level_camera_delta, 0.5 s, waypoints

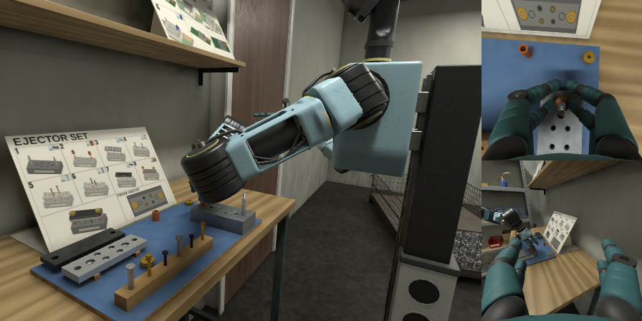R 109 69 1185, -82 7 -56, -56 -2 83, 112, tips 19 -66 131, 19 66 131, -19 66 131, -19 -66 131. L -112 272 810, -42 89 19, 42 0 91, 6, tips 19 13 129, 19 -9 128, -19 -17 130, -19 16 131. Base. Camera 1226, 1 20 98, 100 -4 0

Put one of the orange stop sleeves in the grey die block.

R500500500500500500500 L500503500500500500522t500509502i500488503m500495501r500507500 B500500500
